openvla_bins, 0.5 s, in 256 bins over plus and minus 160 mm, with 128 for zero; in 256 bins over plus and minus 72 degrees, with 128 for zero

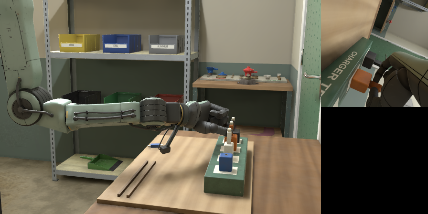R 215 67 1128, 95 28 -10, 18 -25 95, 4, tips 23 39 128, 25 70 131, 8 54 76, -14 51 68. Base. Camera 1201, 1 -98 -20

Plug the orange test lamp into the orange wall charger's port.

128 125 127 128 128 128 9 125 118 132 127 138 134 128 128 128 128 128 128 128 128 128
